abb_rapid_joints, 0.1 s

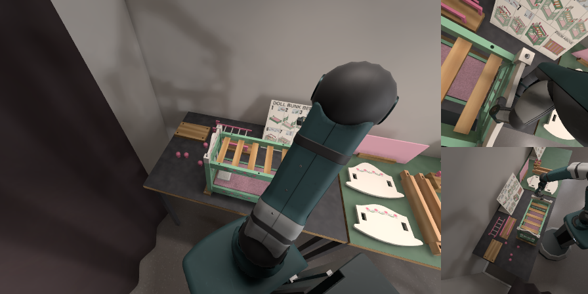R joints 64 19 114 47 -4, 247 -353 292, -30 51 -80, 41 -69 -59, 0, tips 37 26 107, 19 31 101, 6 35 100. Torso joints 727. Base. Camera 9 138 895, 57 -29 -77, -45 -89 0
MoveAbsJ [64.0,18.9,113.6,46.9,-4.3], vmax, fine, tool0;
g_MoveTo 0.0;
Set_thumb [37.0,26.0,106.5];
Set_index [18.9,31.1,100.7];
Set_middle [5.5,35.4,100.1];
Set_torso [727.4];
Set_base [0.0,0.0,0.0];

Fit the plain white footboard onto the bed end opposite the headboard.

MoveAbsJ [64.0,19.4,114.2,45.8,-4.3], vmax, fine, tool0;
g_MoveTo 0.6;
Set_thumb [31.5,28.2,106.3];
Set_index [18.6,30.4,99.9];
Set_middle [5.5,35.3,100.2];
